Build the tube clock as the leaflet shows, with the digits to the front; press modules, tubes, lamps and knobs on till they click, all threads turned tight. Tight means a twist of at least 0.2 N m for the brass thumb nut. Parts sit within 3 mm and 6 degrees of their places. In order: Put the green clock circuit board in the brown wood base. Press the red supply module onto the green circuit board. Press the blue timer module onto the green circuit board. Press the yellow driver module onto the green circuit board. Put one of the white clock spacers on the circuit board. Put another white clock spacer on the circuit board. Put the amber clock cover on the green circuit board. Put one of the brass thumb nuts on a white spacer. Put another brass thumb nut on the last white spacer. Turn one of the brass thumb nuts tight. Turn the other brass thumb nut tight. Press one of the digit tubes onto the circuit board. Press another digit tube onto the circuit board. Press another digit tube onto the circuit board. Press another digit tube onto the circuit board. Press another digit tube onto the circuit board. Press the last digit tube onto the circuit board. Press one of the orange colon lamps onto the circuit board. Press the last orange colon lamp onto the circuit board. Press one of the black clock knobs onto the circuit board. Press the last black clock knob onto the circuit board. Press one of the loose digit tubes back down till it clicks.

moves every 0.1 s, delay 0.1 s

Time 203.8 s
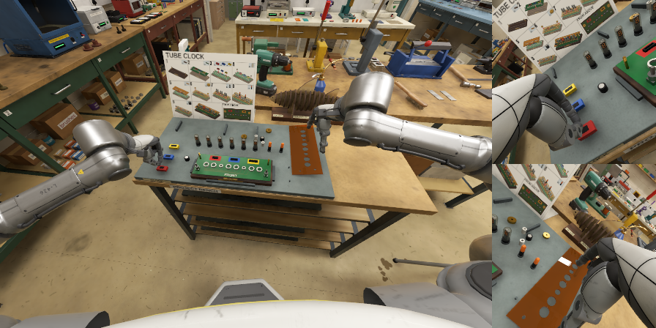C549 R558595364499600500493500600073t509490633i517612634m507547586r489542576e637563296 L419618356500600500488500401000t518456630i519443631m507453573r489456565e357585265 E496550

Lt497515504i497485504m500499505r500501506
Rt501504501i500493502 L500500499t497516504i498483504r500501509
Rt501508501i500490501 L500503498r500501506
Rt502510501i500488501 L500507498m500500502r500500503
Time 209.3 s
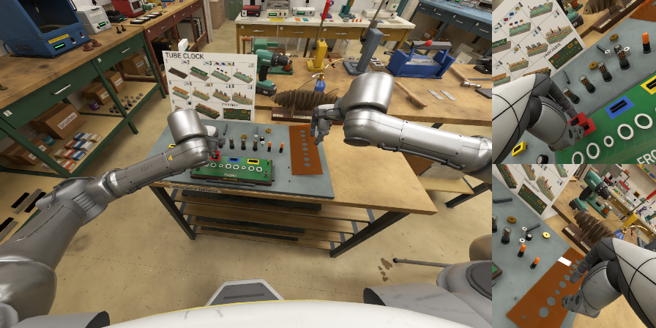C549 R558595364499600500493500600013t515530635i516571635m507547581r489543572e637563296 L469616365500600501489501401004t517462633i517433635m507451568r489453560e392597301 E496550

L498506496t504459478
L499506498t504459478
L500507499t504459478
L500509499t504459478
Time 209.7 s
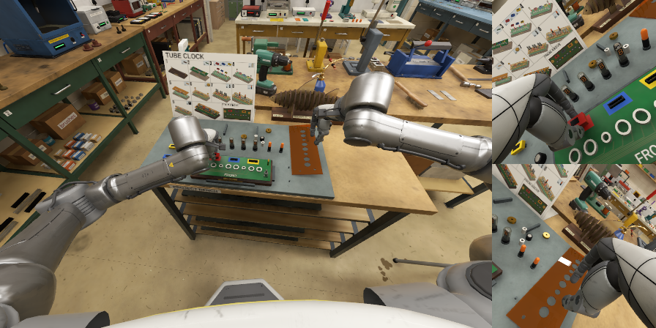C549 R558595364499600500493500600013t515530635i516571635m507547581r489543572e637563296 L469619365499600504489504401004t517462633i517433635m507451568r489453560e391599300 E496550

L499510499t504460478
L499513499t504460478
L499516499t504460478
L499519499t506459477i509543475
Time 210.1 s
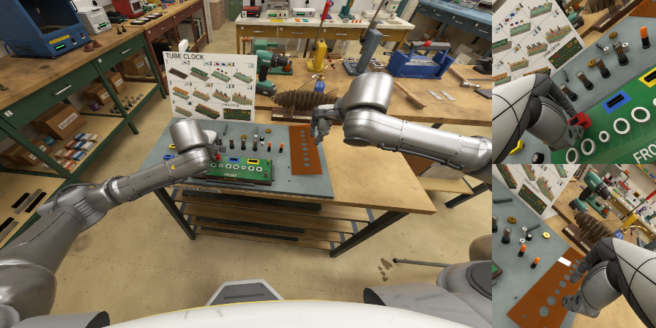C549 R558595364499600500493500600013t515530635i516571635m507547581r489543572e637564297 L469621366499600505489505401003t517461633i517432634m507451568r489453560e391600300 E496550

L499519499t505459477
L499517500t505460478i509544476
L499508500t505461478
R499500501 L499500500t505461478
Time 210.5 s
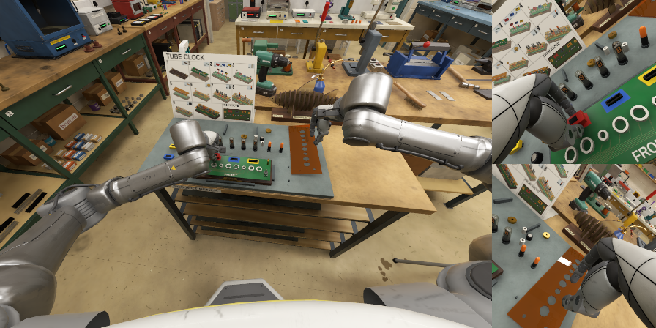C549 R558595365499600500493500600013t515530635i516571635m507547581r489543572e636564298 L469621366499600505488505401003t517460632i516431634m507451568r489453560e391601300 E496550

L499498500t505461478
Lt505461478
Lt505460478
Lt505461478
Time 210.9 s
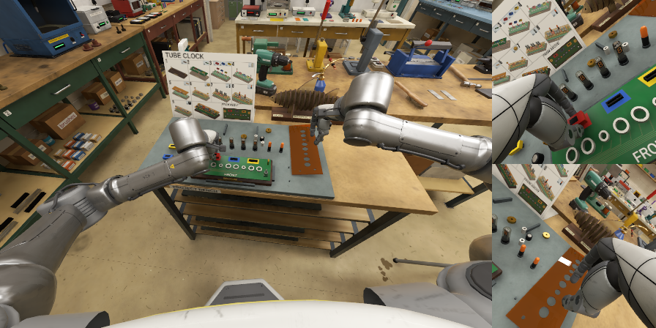C549 R558595364499600500493500600013t515530635i516571635m507547581r489543572e637563296 L469620365499600504489504401003t517460632i516431635m507451568r489453560e392600299 E496550

Lt504469485i507536484
Lt501489496i502513496
Lt500501500i501500500
Li500499500
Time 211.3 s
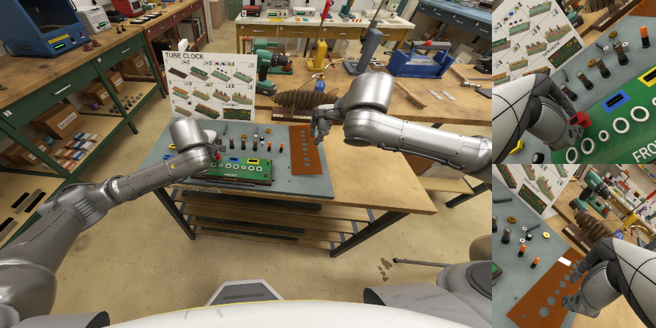C549 R558595364499600500493500600013t515530635i516571635m507547581r489543572e637563296 L469620365499600504489504401004t517461633i516430635m507451568r489453560e392600299 E496550

Lt500500499i500499500
hold
L499499499t500501500i500499500
L499494499t500501500
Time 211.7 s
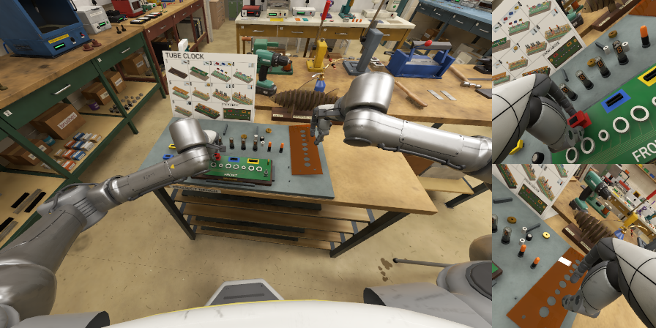C549 R558595364499600500493500600013t515530635i516571635m507547581r489543572e637563296 L469620365499600504489504401007t517462632i516428635m507451568r489453560e392600299 E496550

L499488499t500501500
L499486499
L500487499t499504501m500501504r500502504e499492506
Lt499506501m500502507r500503507
